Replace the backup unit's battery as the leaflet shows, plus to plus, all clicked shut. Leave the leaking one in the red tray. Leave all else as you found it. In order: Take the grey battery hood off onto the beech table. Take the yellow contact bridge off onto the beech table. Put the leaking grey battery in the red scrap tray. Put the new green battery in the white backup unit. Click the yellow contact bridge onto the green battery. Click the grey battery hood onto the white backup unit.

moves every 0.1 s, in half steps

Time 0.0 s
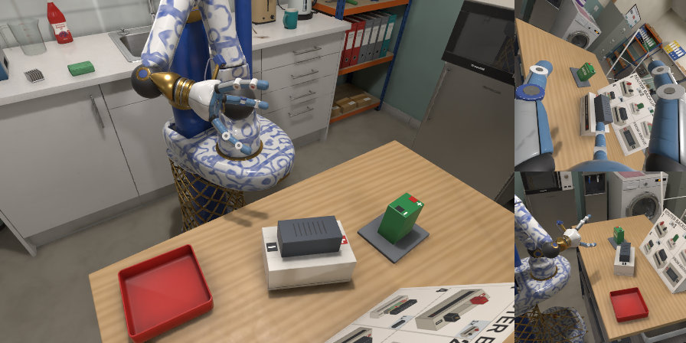C541 R499590397595518476481474405142t500418647i571541647m429541647e466534475

hold
R500494500e500494500
R500480500e500480500
R500464500e500466500
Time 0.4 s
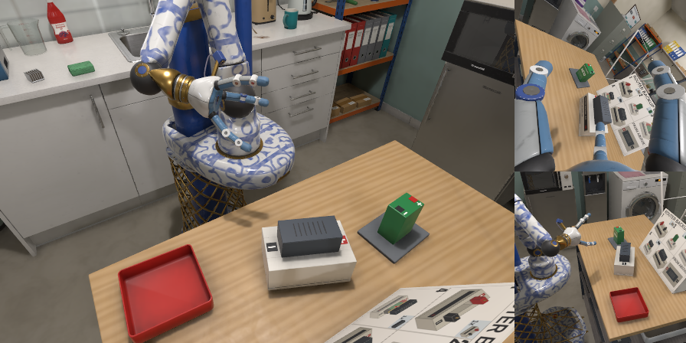C541 R499588397595518476481474405142t500418647i571541647m429541647e466532475

R500454500e498460504
R500448500e497460508
R500452500e499460506
R500464500e502458496
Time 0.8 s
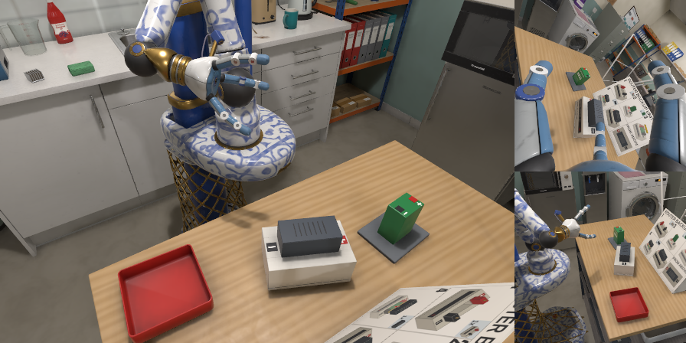C541 R499576397595519476481473405142t500418647i571541647m429541647e466524476

R500480500e505462487
hold
hold
hold
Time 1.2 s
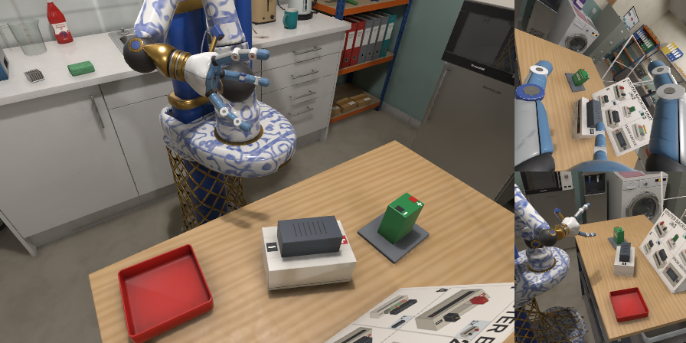C541 R499575397595518476481474405142t500418647i571541647m429541647e466519474

hold
hold
R502502498502500502500
R507520493509498511500
R515548486517498530500
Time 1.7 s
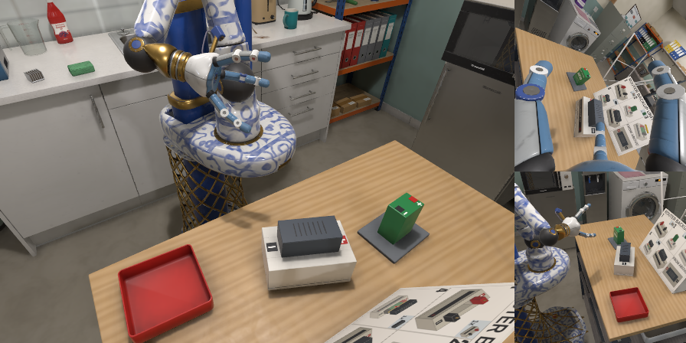C541 R500577397595522477483476405142t500418647i571541647m429541647e467518473

R515578476528498549500
R510598467531500565500
R500608450527506580500
R492602430514510587500
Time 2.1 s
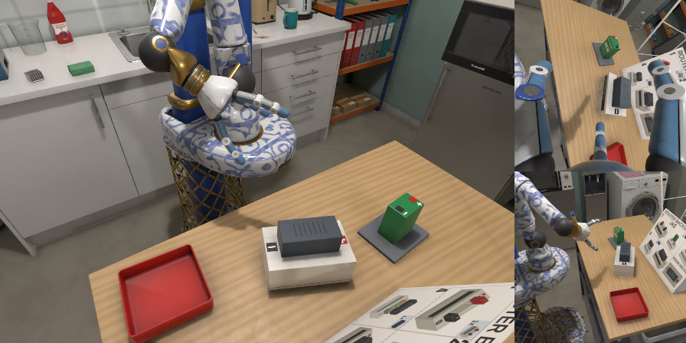C541 R501595391579559486491490401142t500418647i571541647m429541647e473516466

R492580408496514587500
R507550384477512579500
R536518369459508563500
R572492369449502544500
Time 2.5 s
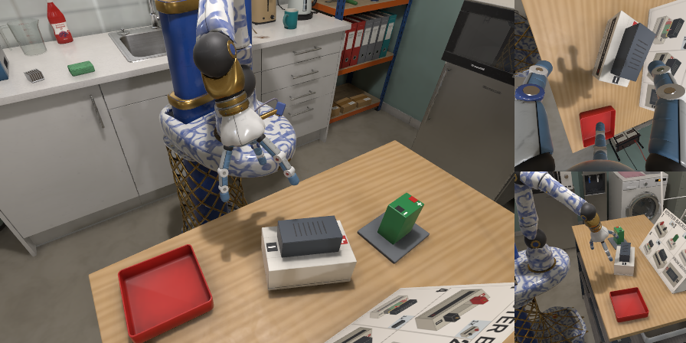C541 R499612370531592477492479403142t500418647i571541647m429541647e482516455

R600474386446496524500
R615466413451490508500
R608466442462488498500
R579476467473490495500
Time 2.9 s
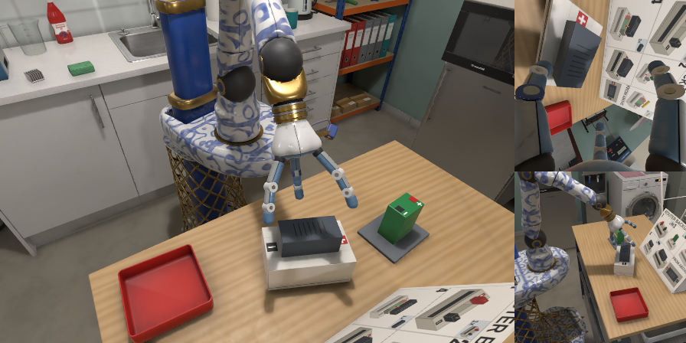C541 R519607347518583448502447415142t500418647i571541647m429541647e489516448

R543486485485494496500e499500494
R514494496494498497500
R500496498
hold
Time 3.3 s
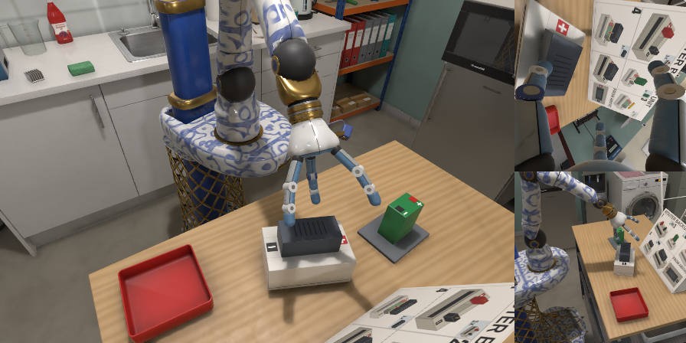C541 R527604343522578441503439421142t500418647i571541647m429541647e489517447

hold
R498504500504500502500t500505500i496498500m504498500
R498508500508500503500t500511500i491495500m509495500
R498514500515500506500t500512500i490494500m510494500
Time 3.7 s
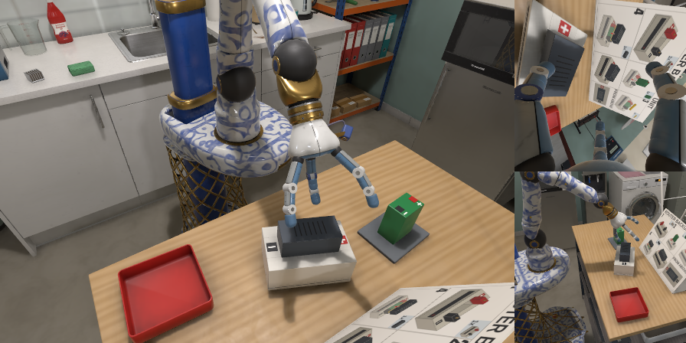C541 R527605343521580443504441419137t500424647i566538647m434538647e489517446

R496520500523500509500t500510500i491495500m509495500
R496528500529500511500t500507500i491495500m509495500
R496530500531500511500t500505500i491495500m509495500
R494532501532500513500t500505500i491494500m509495500
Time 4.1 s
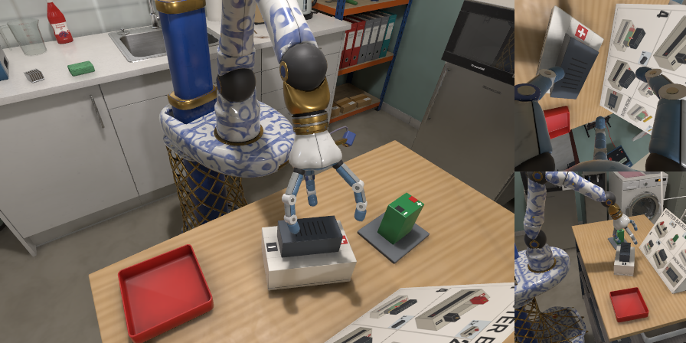C541 R526611344515591460508459409111t500435647i555532647m445532647e492519438

R494532501534498514500t500506500i497498500m503498500
R496532500534498512500t500507500i497498500m503498500
R496534500534500512500t500501500i499500500m501499500
R496534500532500513500t500504500i487493499m512493499
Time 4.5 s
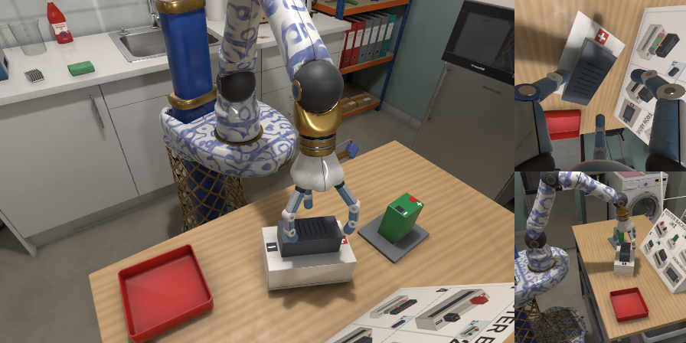C541 R525617345507598481511480403100t500442647i550529647m450529647e497524426

R496538500530500513500t500499500i499500500m501499500
R496546500521500508500t500502500i499499500m501499500
R498550500510500503500t500512499i488493498m512493498
R500544500t500502500i498499500m502499500
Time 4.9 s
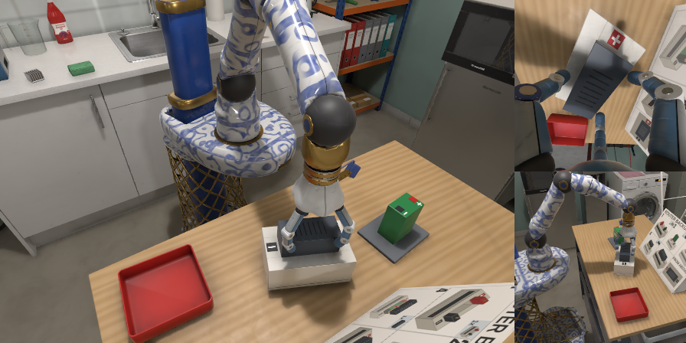C541 R524627346500600500512500401087t500445647i543525647m456525647e501530415

R500530500t500504500i496497500m505498500
R500516500t500506500i495497501m499501501
Rt500511500i490494500
Rt500512500i490494500
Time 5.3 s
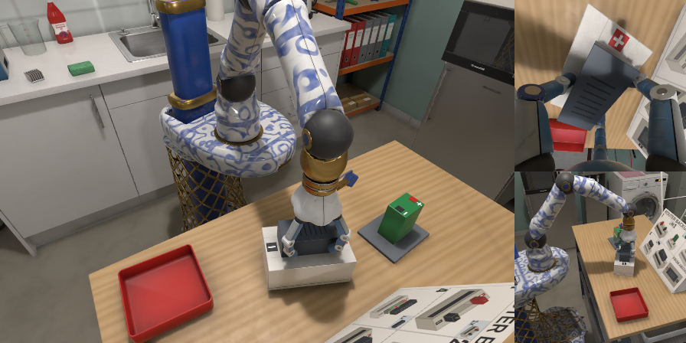C541 R524632346500600500512500401075t500453647i537522647m460524647e502531414

Rt500499500i495497500
Ri495496499
Ri495495499
hold
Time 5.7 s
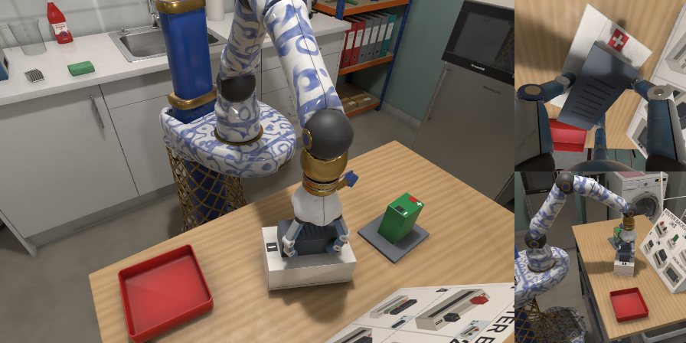C541 R524631345500600500512500401074t500451647i534521647m460524647e502531414

Rt500509499i489492497m511493498
Rt500522495i475484490m526485492
Rt500532490i464477480m537479484
Rt500533489i467477480m530480485
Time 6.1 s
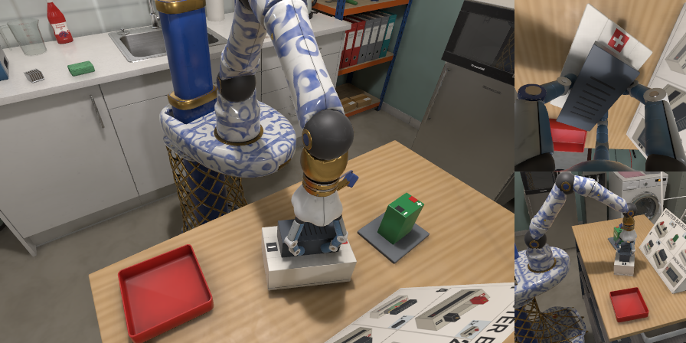C541 R524632346500600500512500401053t500454646i520520644m478520643e502531414

Rt500537487i473474482m523478487
Rt500536488i479474485m517477489
Rt500535489i480473485m516476489
Ri480472485
hold
Ri481471484m515476489
Ri482471485m514475490
R498496502
R498488502t500536488i483471485m513475490
R498476502
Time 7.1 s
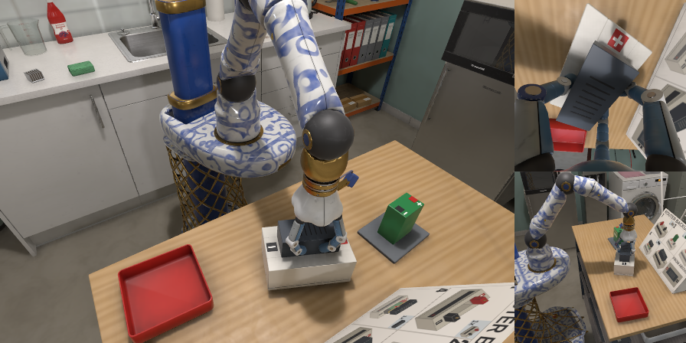C541 R524631345500600500512500401052t500453646i519519644m478519644e501531414

R498456502i485470486m512475490
R501442506
R511430525i486470486m510475490
R524430550
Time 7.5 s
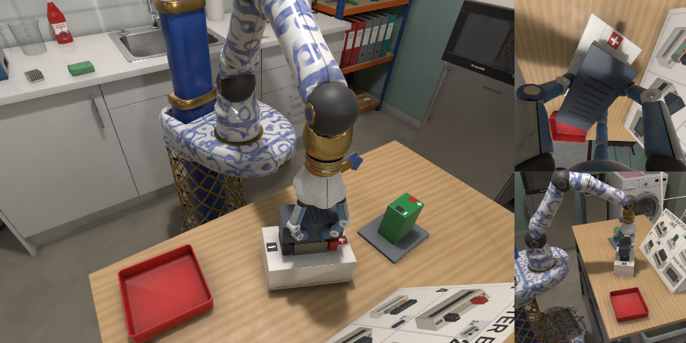C541 R525620347501600500512500401052t500452646i519517644m477517644e500527419

R536456572i488470487m510476491
R546484589
R551498599i489470487m508477492
R551502601
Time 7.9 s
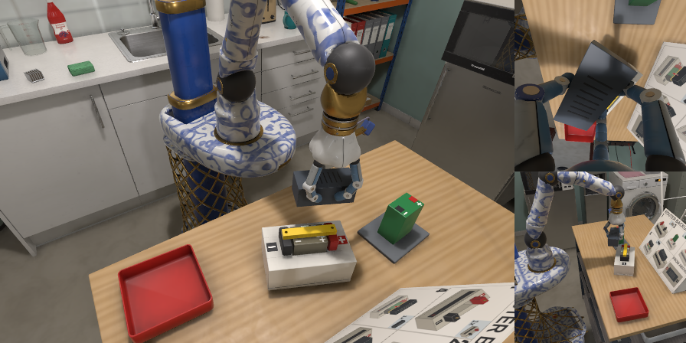C541 R533614363500600499512499401052t500451646i519516644m477516644e499521433

R549518595i490471488m507476492
R544540588
R533568565
R521592540
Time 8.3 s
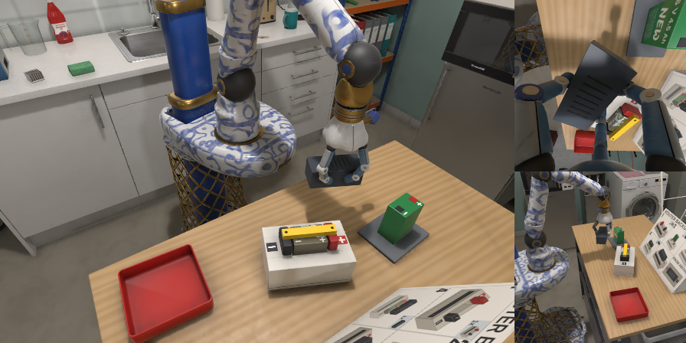C541 R543623383500600499512499401052t500451646i518516644m476515644e500520439

R510606519
R503606506
R500592500
R500574498
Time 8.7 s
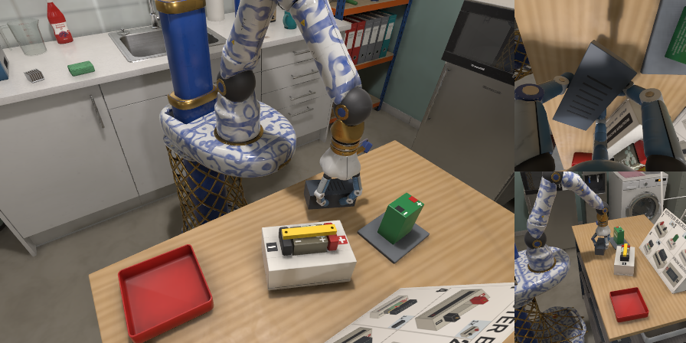C541 R544642386499600500512500401052t500450646i518516644m476515644e508524430

R500550498
R500530500
R498514500
hold
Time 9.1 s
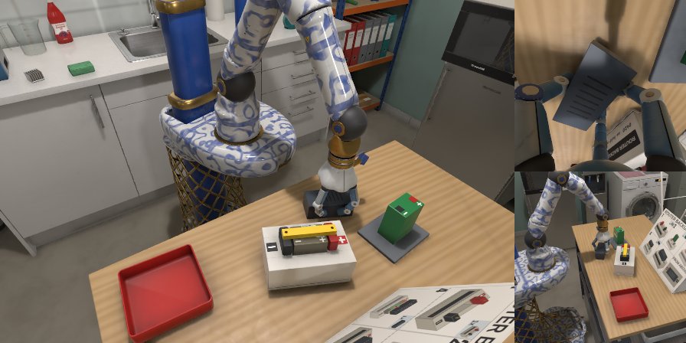C541 R544652386500600500512500401052t500450646i518516644m476515644e511527426

hold
R498504500t500521496i492488495m505488497
R498502500t500501500i499500500m501500500
R498500500t500499500i501500500m499500500
Rt500499500i502500500m498500500
Rt500499500i502500500m498500500
Rt500498500i503500500m497501500
R500500500t500492500i516505501m485507501
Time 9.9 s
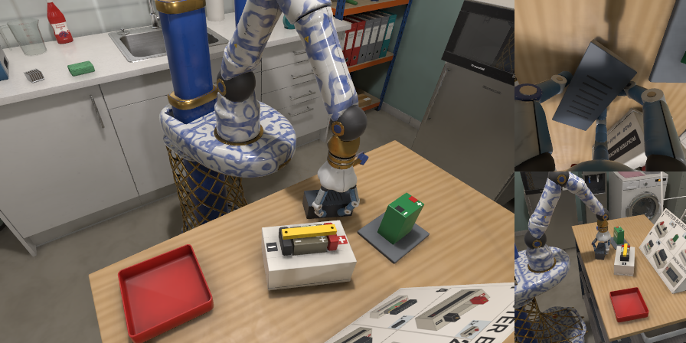C541 R544652386500600500512500401058t500447646i520518644m475517644e511527426

Rt500489501i527511502m478510502
Rt500494501i523508502m483508502
R500494500t500501500i512504501m492504501
R500482500t500505500
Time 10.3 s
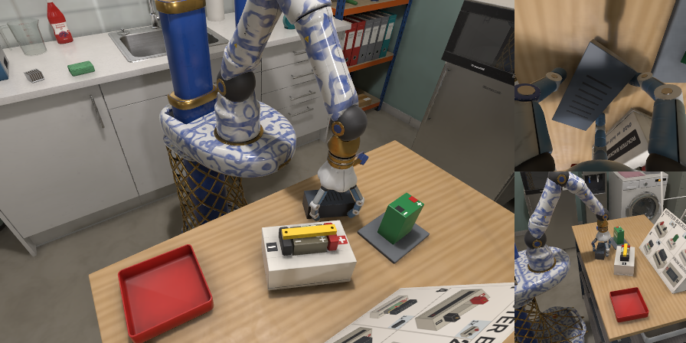C541 R544651386500600500512500401094t500439647i544526647m456526646e510527426

R494466501498500498500t500505500
R480444504496500496500t500505500m499500500
R456440507489500493500t500506500i496497500m504497500
R424460506479500488500t500510500i491495500m509495500
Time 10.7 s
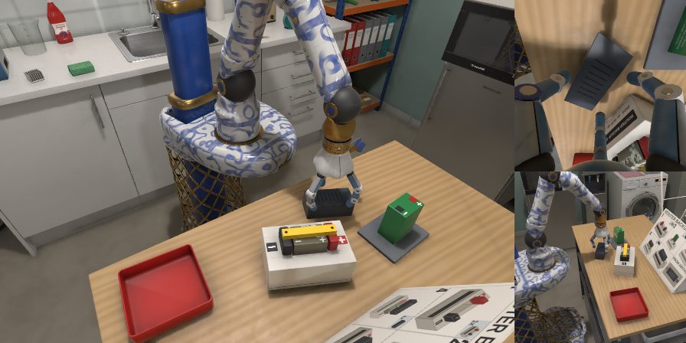C541 R540641386503600495512495401088t500445647i544526647m456525646e503521435

R409476498470500485500t500512500i490494500m510494500
R423466474468502485500t500511500i490494500m510494500
R448450447466502488500t500512500i490494500m510494500
R470442427467500490500t500512500i490494500m510494500
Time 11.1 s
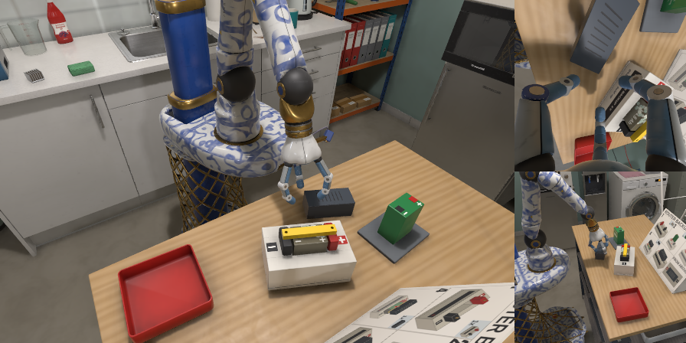C541 R525635383513596476510474404064t500458647i534520647m466519647e490516449

R485440415469500491500t500512500i495497500m504498500
R496446408471502493500t500506500i496498500m504498500
R500452405471502495500t500502499i497498499m503498499
R502458411473502495500t500506498i491495497m509495497
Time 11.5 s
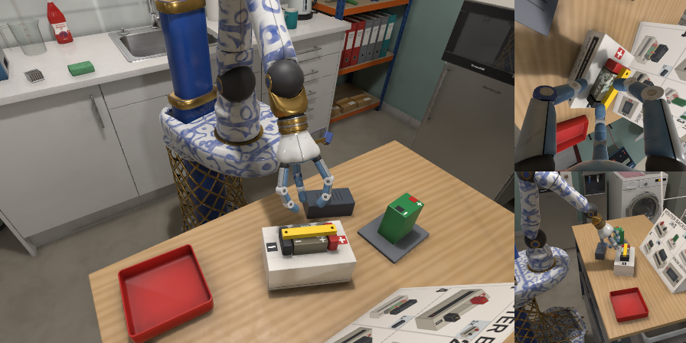C541 R523622361519586453507451413044t500470647i526515647m474515646e488516449

R502466425475502495500t500501500i499500500m501500500
R500480448481502496500
R501492472490500497500
R501498488
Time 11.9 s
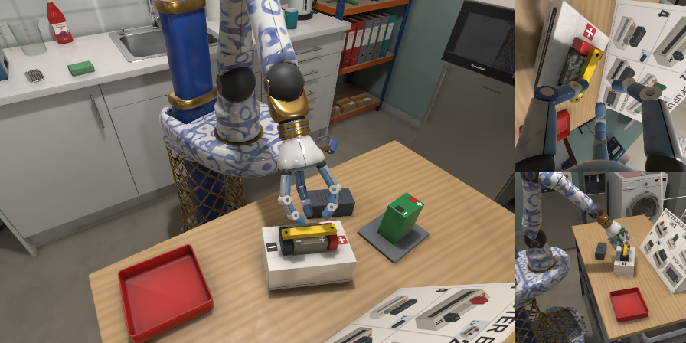C541 R523617349521579442505440420041t500471647i524514646m476514646e489517445

Ri501500500
hold
hold
hold
R500502500504500502500
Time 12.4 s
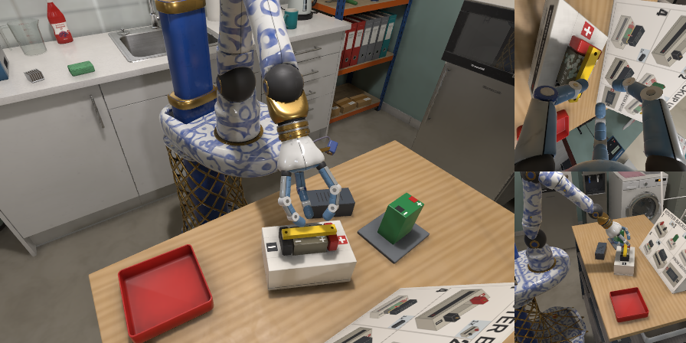C541 R523617349521579442505440420042t500471647i525514646m475515646e489517445

R500504498511500505500
R502506496519500508500
R503510494525500509500
R503512494531500511500
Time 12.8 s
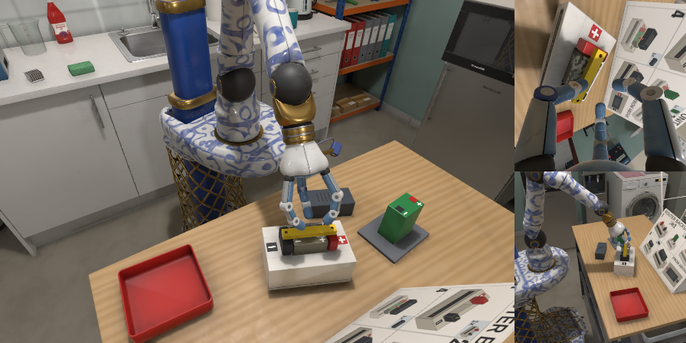C541 R523618348517586452507450413042t500471647i525514646m475515646e491518441

R503514494536500512500
R503514492536498514500
R501514492536498514500
R501516492536500514500
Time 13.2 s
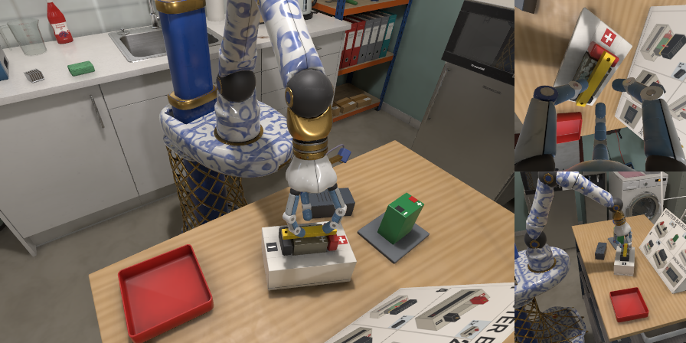C541 R524622347507598480512479403042t500471647i525514646m475515646e496522430

R503518494534500512500
R503526494527498511500
R502532496523498508500
R500532498513500505500
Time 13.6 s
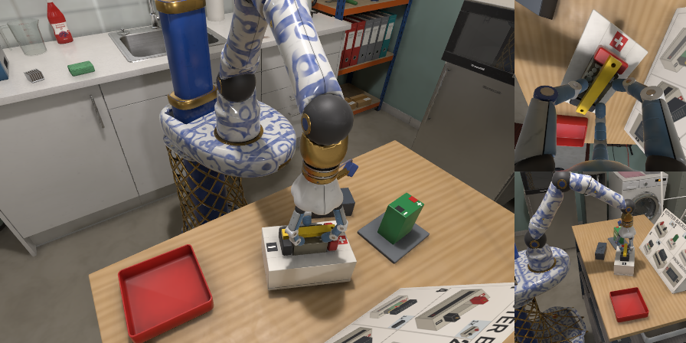C541 R524628347500600500513500401042t500471647i525514646m475515646e501529418

R500524498
R500518500
hold
Rm499499501
Rt500501500i497498499m502498499
R500516500t500504499i493496498m506495498
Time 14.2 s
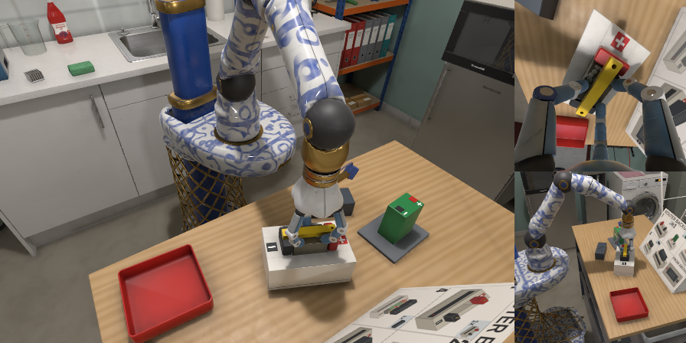C541 R524628347500600500513500401041t500472646i525515646m475515646e502530416

R500506500500500500500t500507498i490494497m509494497
R500498498t500507498i491495497m509494497
R501498494t500496502i506503502m495503502
R501500494t500493503
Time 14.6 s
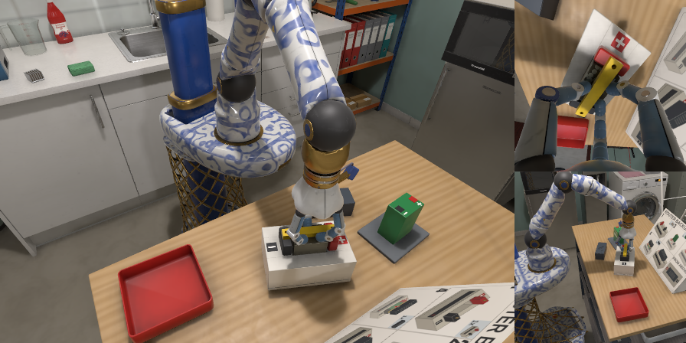C541 R524628347500600501513501401025t500476644i516509643m484509643e502530416

R499508494t500493503
hold
R500500500500500500500t500495502
Rm498501501
